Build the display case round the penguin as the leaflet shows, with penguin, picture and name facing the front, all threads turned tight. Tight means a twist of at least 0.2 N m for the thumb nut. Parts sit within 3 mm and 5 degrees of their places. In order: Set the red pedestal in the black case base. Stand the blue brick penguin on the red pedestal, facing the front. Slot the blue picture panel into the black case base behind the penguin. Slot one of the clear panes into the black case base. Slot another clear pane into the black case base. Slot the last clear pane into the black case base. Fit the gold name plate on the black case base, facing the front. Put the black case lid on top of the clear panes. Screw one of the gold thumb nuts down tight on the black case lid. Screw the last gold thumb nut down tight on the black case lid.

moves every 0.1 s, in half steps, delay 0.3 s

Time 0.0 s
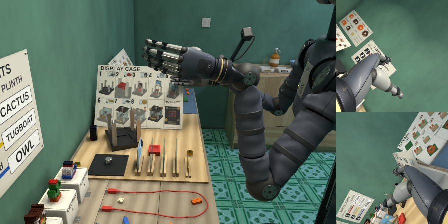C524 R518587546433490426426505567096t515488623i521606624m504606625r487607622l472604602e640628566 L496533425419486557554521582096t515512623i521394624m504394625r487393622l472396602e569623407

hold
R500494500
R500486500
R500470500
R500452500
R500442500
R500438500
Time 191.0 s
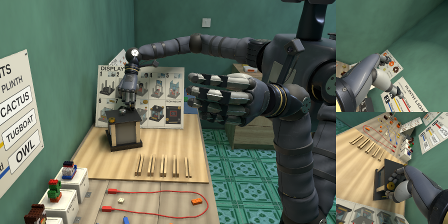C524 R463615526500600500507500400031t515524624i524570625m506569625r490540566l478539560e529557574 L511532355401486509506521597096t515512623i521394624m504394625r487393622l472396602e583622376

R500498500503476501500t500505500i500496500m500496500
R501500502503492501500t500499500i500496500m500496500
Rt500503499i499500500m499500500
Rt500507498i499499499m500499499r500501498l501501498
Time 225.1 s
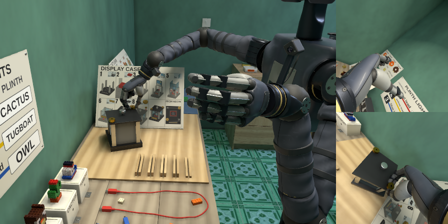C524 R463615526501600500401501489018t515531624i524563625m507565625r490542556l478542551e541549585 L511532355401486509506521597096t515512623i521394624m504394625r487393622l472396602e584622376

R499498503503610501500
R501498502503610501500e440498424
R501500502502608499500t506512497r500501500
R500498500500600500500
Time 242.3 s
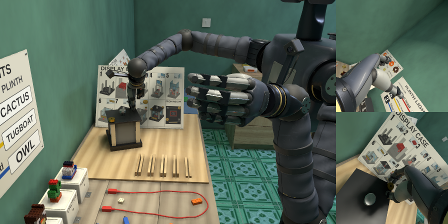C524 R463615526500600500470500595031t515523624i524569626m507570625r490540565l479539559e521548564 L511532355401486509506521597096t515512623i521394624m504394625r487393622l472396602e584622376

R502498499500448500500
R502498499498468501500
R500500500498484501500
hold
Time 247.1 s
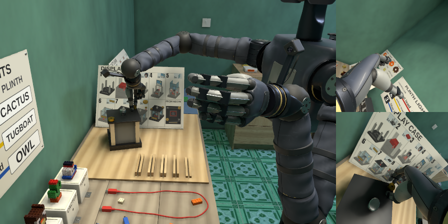C524 R463615526500600501503499600032t514523624i524570625m506570625r490541563l479539558e517550556 L511532355401486509506521597096t515512623i521394624m504394625r487393622l472396602e583623376

Rt501497500i500503500m500503500
R500492500500498500500t500489500i500511500m500512500r500499501e499490498
R501482502500494500500t500482500i500519500m500519500r500499501e500478500
R501472502503486501500e506468506
R501468502507474501500e507470508
R501470502510466501500i500502500e509476513
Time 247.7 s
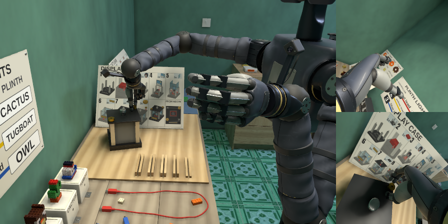C524 R463614526500600501502499600045t515517624i524577625m506577625r490540565l478539560e517548556 L510532355401486509506521597096t515512623i521394624m504394625r487393622l472396602e584622376

R502476504510464501500e511478517
R502480504510466501500
R502480504508466502500
R502482504508464502500
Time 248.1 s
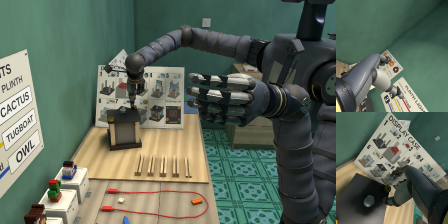C524 R463608526499600506482494598069t515505624i524589625m506589625r490540566l478539560e519542559 L511532355401486509506521597096t515512623i521394624m504394625r487393622l472396602e583623376

R502484504509464504500
R501486502507464505500
R504486503507464505500
R504484503508466507500e523488529
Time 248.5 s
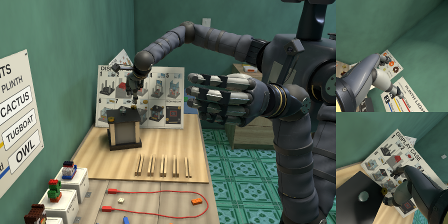C524 R463603527495599512457487589070t515505624i524589625m506589625r490540566l478539560e523540563 L511532355401486509506521597096t515512623i521394624m504394625r487393622l472396602e583623376

R504486503507466508500e524496530
R502486504506464506500e526506536
R503488505506464506500e530504538
R503488505507466508500
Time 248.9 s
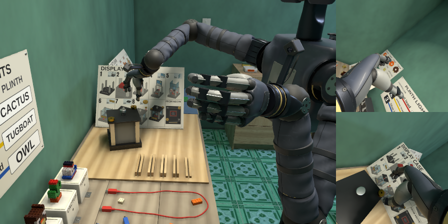C524 R464600528487598515436480574070t515505624i524589625m506589625r490540566l478539560e527538570 L511532355401486509506521597096t515512623i521394624m504394625r487393622l472396602e583623376

R503486505505466509500
R503486505504464507500
R503488505504464507500
R501488506503466510500
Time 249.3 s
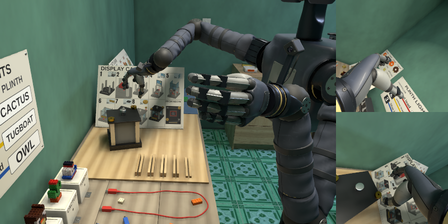C524 R464597529478596515420473554070t515505624i524589625m506589625r490540566l478539560e534539578 L511532355401486509506522597096t515512623i521394624m504394625r487393622l472396602e584622376

R503486505501466511500
R503486505501464511500
R503486505503464510500
R503488505501464511500
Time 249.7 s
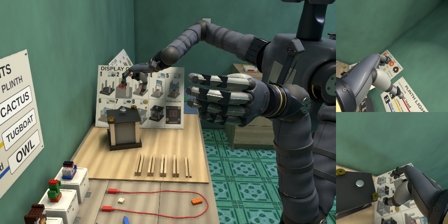C524 R464595530468594511411467531070t515505624i524589625m506589625r490540566l478539560e543542587 L511532355401486509506521597096t515512623i521394624m504394625r487393622l472396602e584622376

R501488506499466510500
R501490506499470507500
R500490504498478505500
R501494502499488503500
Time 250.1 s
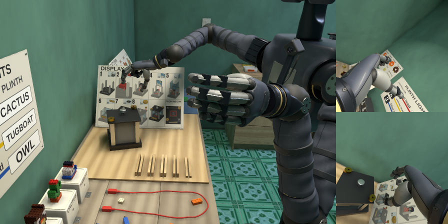C524 R464592530460592503409460506070t515505624i524589625m506589625r490540566l478539560e554547594 L511532355401486509506521597096t515512623i521394624m504394625r487393622l472396602e584622376

hold
hold
hold
hold
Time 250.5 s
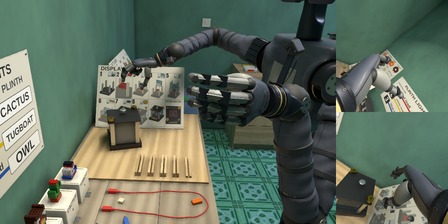C524 R464590531457590497410457493070t515505624i524589625m506589625r490540566l478539560e559548596 L511532355401486509506521597096t515512623i521394624m504394625r487393622l472396602e584622376

hold
hold
hold
hold
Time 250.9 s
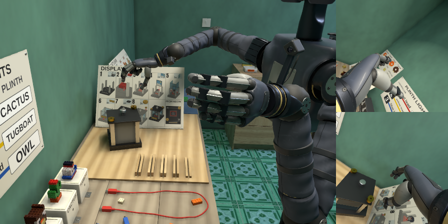C524 R464590531457590497410457494070t515505624i524589625m506589625r490540566l478539560e559548596 L511532355401486509506521597096t515512623i521394624m504394625r487393622l472396602e584622376

hold
hold
R500500500
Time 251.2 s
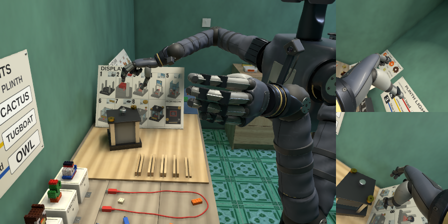C524 R464590531457590497410457494070t515505624i524589625m506589625r490540566l478539560e559548596 L511532355401486509506521597096t515512623i521394624m504394625r487393622l472396602e584622376

done
